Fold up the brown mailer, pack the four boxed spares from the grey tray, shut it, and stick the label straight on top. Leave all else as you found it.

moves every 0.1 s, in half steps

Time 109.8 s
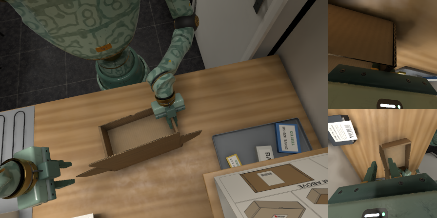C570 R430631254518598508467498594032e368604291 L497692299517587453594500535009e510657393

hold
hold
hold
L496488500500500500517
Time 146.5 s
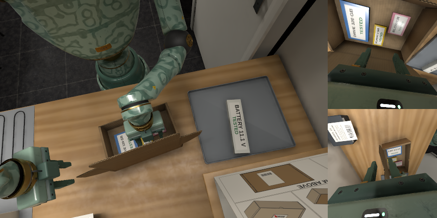C570 R430631254518598508467498594032e368604291 L478671282507598480595500532063e502640358

L594494535502510500506
L597500537502510500500
L596502533500510498503
L598502529500512498500
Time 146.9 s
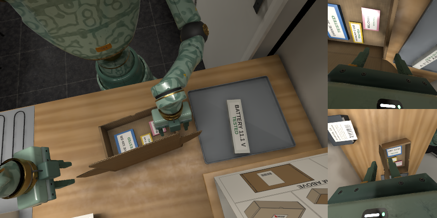C570 R430631254518598508467498594032e368604291 L498670290505598480597500525072e516641367

L598502527502512500500
L601504522502510500500
L601504518500510500500
L601504514500510498500
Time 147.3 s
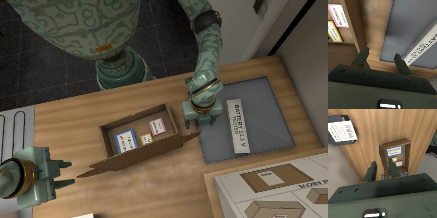C570 R430631254518598508467498594032e368604291 L519671295503598480599500516072e527638375

L600504509500510498503
L602506508500512500500
L602506506500512500500
L602506506500510498500e516482499
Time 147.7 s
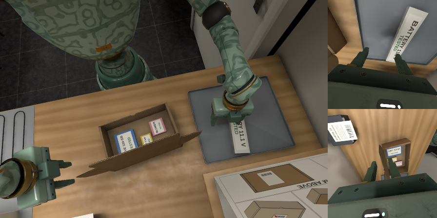C570 R430631254518598508467499594032e368604291 L544672297500598480600501506075e533634378

L594504507500510498500
L556502504
L520500501
L502498500498500498500
